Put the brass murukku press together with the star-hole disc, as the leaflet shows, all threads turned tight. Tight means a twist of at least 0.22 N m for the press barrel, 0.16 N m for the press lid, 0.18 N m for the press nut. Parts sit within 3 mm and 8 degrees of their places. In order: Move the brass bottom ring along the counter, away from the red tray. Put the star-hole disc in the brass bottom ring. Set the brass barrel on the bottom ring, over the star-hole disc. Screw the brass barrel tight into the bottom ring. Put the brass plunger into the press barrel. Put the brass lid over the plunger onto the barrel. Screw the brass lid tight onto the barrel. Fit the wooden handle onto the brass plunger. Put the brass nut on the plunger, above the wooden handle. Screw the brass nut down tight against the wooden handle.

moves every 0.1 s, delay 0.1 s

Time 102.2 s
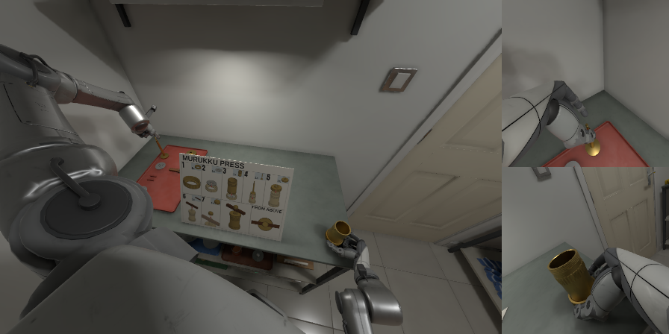C547 R580668312453553571584501555037t513515634i516588635m507548568r489546560e561646177 L371633430518591538591499459017t515473635i516427636m507453580r489456572e385531334 E532547

Rt501526495 L500512497
Rt501526495 L500513498
Rt500526496 L501511499
Rt500526496 L501509498
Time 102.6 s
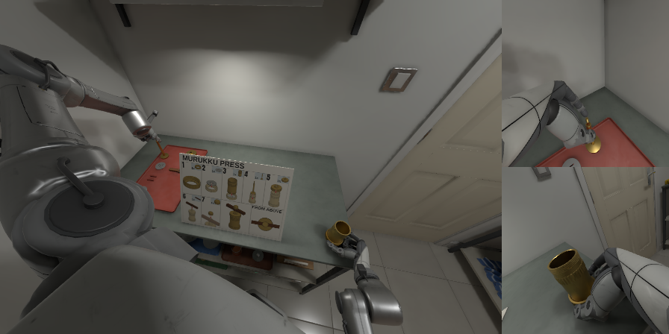C547 R580668312453553571584501555037t513515634i516588635m507548568r489546560e561646177 L371639429518591538591499460017t515473635i516427636m507453580r489456572e386534336 E532547

Rt500526496 L501507498
Rt500526495 L500505498
Rt500526495 L500503499
Rt500526495
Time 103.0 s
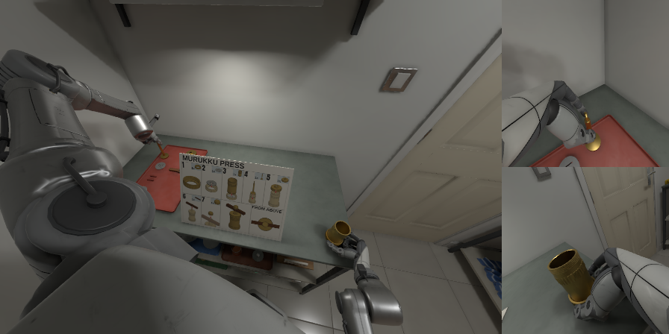C547 R580668312453553571584501555037t513515634i516588635m507548568r489546560e561646177 L371643429518591538592499460017t515473635i516427636m507453580r489456572e387536338 E532547

Rt500526496
Rt500526496
Rt500526495
Rt500526495
Rt500526495
Rt500526496 L500498498
Rt500526496
Rt500526495
Rt500526495
Rt500526495
Rt500526495 Lt501496500i500503500
Rt500526496 Lt501494500i500506500
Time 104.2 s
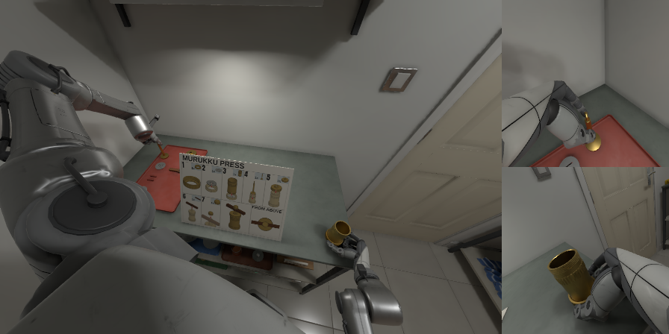C547 R580668312453553571584501555037t513515634i516588635m507548568r489546560e561646177 L370643429517591538592499460017t515473635i516427636m507453580r489456572e388536338 E532547

Rt500526496 Lt501494500i500506500
Rt500526495 Lt501495500i501506500
Rt500526495 Lt501495500i501506500
Rt500526495 Lt501495500i501506500
